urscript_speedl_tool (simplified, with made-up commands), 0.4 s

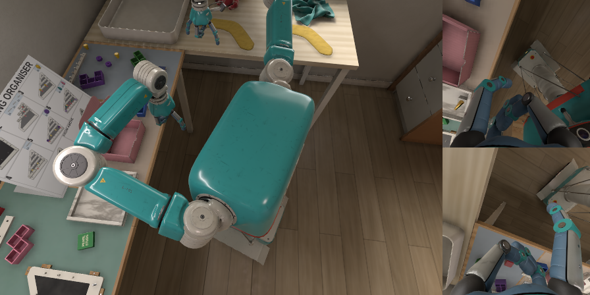R -75 651 840, 0 100 0, -45 0 -89, 0, tips 0 23 83, 69 0 123, 0 -1 101, -69 0 123. L -189 691 456, 0 100 0, 45 0 89, 0, tips 0 -23 80, 18 0 123, 0 5 96, -66 0 123. Base. Camera 1602, 0 89 45, 100 0 0

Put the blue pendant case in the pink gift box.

right: speedl(in_tool([-0.002, 0.000, 0.001, 0.00, 0.00, 0.00]), a=5)
right: rq_move(255)
right: set_thumb([0.000, 0.000, 0.000])
right: set_index([0.000, 0.000, 0.000])
right: set_middle([0.000, 0.000, 0.000])
right: set_ring([0.000, 0.000, 0.000])
left: speedl(in_tool([0.001, 0.000, 0.001, 0.00, 0.00, 0.00]), a=5)
left: rq_move(255)
left: set_thumb([0.000, 0.000, 0.000])
left: set_index([0.000, 0.000, 0.000])
left: set_middle([0.000, 0.000, 0.000])
left: set_ring([0.000, 0.000, 0.000])
set_base([0.010, -0.014, 0.283])
